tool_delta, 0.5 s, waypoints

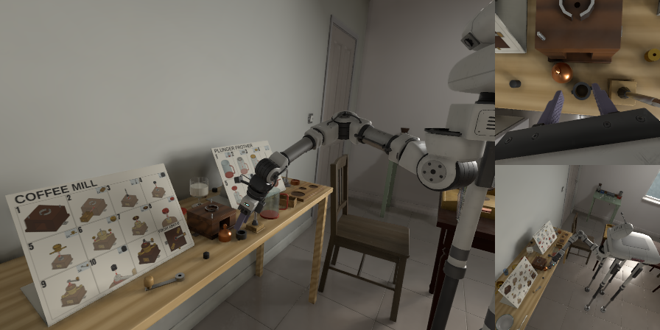R -9 429 863, -36 92 14, 38 1 93, 54. Base. Camera 490, 1 24 97, 100 -3 0

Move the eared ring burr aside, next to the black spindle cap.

R487507533500500499500
